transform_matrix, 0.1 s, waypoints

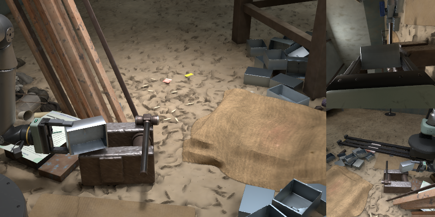R 449 -140 200, 12 -99 0, 0 0 -100, 92. Base. Camera -544 -697 951, 83 21 -51, 23 -97 -2
matrix: -0.992 -0.004 0.123 0.449 -0.123 0.004 -0.992 -0.140 0.003 -1.000 -0.004 0.200; gripper: 0.092
base: 0.000 0.000 0.000

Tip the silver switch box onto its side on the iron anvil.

matrix: -0.992 -0.001 0.124 0.448 -0.124 0.003 -0.992 -0.140 0.000 -1.000 -0.003 0.197; gripper: 0.082
